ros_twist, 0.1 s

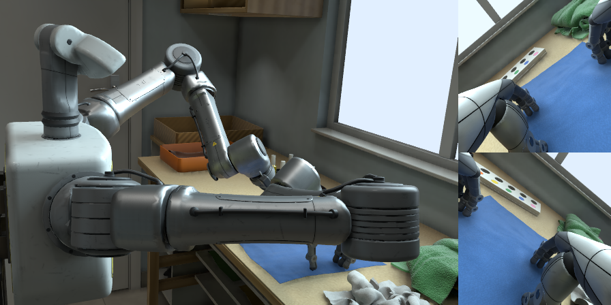R 600 -99 16, 0 0 -100, 100 0 0, 53, tips 13 16 134, 25 85 135, 6 86 135, -11 86 131. L 600 90 16, 0 0 -100, -100 0 0, 53, tips 13 -16 134, 25 -85 135, 6 -85 135, -11 -86 131. Base. Camera -30 -917 517, 40 88 -25, 91 -41 5

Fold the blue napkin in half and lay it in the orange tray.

right_twist: {linear: {x: -0.006, y: 0.000, z: -0.001}, angular: {x: 0.00, y: 0.00, z: 0.00}}
right_gripper: {position: 0.045}
right_thumb: {thumb_x: 0.007, thumb_y: 0.030, thumb_z: 0.000}
right_index: {index_x: 0.000, index_y: -0.026, index_z: 0.000}
right_middle: {middle_x: 0.000, middle_y: -0.020, middle_z: -0.005}
right_ring: {ring_x: 0.000, ring_y: -0.026, ring_z: 0.000}
left_twist: {linear: {x: -0.007, y: -0.002, z: -0.001}, angular: {x: 0.00, y: 0.00, z: 0.00}}
left_gripper: {position: 0.047}
left_thumb: {thumb_x: 0.005, thumb_y: -0.024, thumb_z: 0.000}
left_index: {index_x: 0.000, index_y: 0.034, index_z: 0.000}
left_middle: {middle_x: 0.000, middle_y: 0.023, middle_z: 0.000}
left_ring: {ring_x: 0.000, ring_y: 0.035, ring_z: 0.000}
cmd_vel: {linear: {x: 0.000, y: 0.000}, angular: {z: 0.00}}
